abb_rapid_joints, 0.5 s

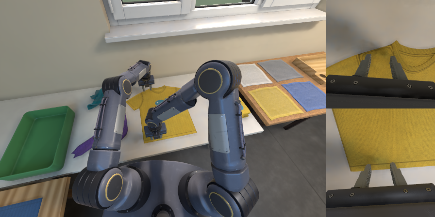R joints -33 56 11 111 -44 36 66, 324 59 30, -1 0 -100, 26 -97 0, 42. L joints -5 76 -3 36 -22 64 27, 704 159 32, 11 3 -99, 26 -97 0, 41. Torso joints 524. Base. Head 3 55. Camera 46 4 727, 57 3 -82, 5 -100 0
T_ROB_R: MoveAbsJ [-32.9,55.8,11.2,110.7,-43.9,36.5,65.9], vmax, fine, tool0;
T_ROB_R: g_MoveTo 41.5;
T_ROB_L: MoveAbsJ [-4.6,75.9,-2.8,36.4,-21.7,63.8,27.0], vmax, fine, tool0;
T_ROB_L: g_MoveTo 41.4;
Set_torso [524.3];
Set_base [0.0,0.0,0.0];
Set_head [2.9,55.0];

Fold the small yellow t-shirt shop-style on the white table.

T_ROB_R: MoveAbsJ [-33.3,57.3,10.2,110.5,-44.7,34.9,66.7], vmax, fine, tool0;
T_ROB_L: MoveAbsJ [-4.2,77.0,-2.9,35.9,-21.7,63.0,26.9], vmax, fine, tool0;
Set_base [-0.1,-0.1,0.0];
